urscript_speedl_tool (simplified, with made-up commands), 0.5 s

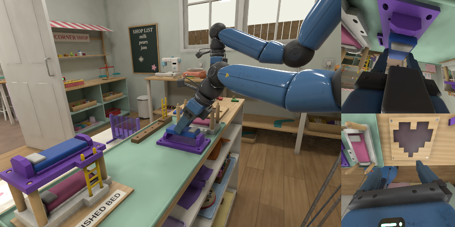R 207 158 893, -1 100 0, 33 0 94, 94. L 30 256 623, -50 81 29, -50 0 -87, 53. Camera 329, -1 32 95, 100 5 0

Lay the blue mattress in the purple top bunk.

right: speedl(in_tool([0.000, 0.000, 0.000, 0.00, 0.00, 0.00]), a=5)
right: rq_move(0)
left: speedl(in_tool([0.022, 0.000, 0.028, 0.00, 0.00, 0.00]), a=5)
left: rq_move(136)
